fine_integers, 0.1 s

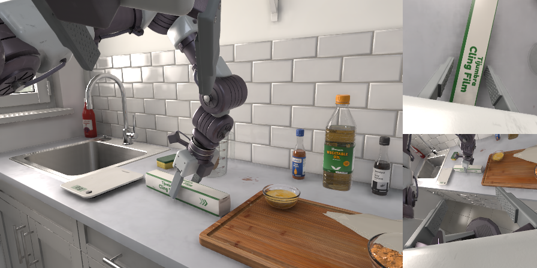R 306 99 338, -2 81 -59, 97 -14 -22, 104. L 276 560 20, -37 34 -87, 67 75 0, 63. Camera 369 -169 331, -5 98 -21, 100 5 -3
30575,9905,33804,-18098,-14007,-6954,10400,27586,55990,2002,-9419,-24667,-2549,6300

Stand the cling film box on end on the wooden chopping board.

30590,9910,33797,-18093,-14004,-6966,10400,27625,56006,1973,-9427,-24671,-2539,4200
